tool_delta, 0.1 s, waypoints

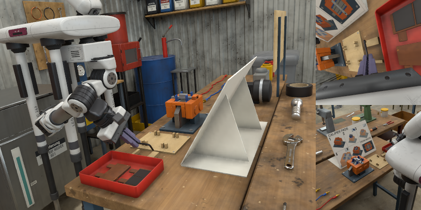R -110 342 773, 56 79 26, -40 53 -74, 4. Base. Camera 400, -3 28 96, 99 11 0

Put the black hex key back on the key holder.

R497507508500500500496 B500500501
